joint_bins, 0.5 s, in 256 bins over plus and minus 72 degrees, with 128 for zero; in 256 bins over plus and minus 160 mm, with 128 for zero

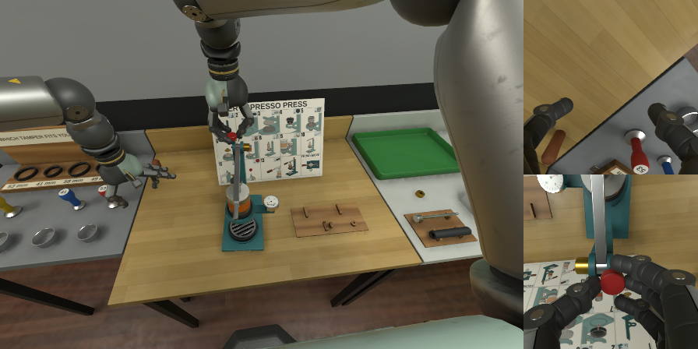R joints 130 -3 -122 72 -71 48 72, 574 12 318, 0 0 -100, 1 100 0, 19, tips 0 -17 145, 23 9 144, 0 20 147, -23 10 144. L joints 120 44 -130 101 -67 15 93, 547 304 147, 3 1 -100, -64 77 -1, 74, tips 0 47 145, 23 -102 129, 0 -45 146, -23 -101 131. Torso joints 777. Base. Camera 134 -9 642, 66 -9 -74, -13 -99 0

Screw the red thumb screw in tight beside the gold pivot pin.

131 127 123 130 136 132 114 45 128 117 132 128 129 128 128 139 131 128 129 128 128 128 128 128 128 128 128 151 128 128 128 128 128 128 128 128 128 128 128 128 128 128 128 128
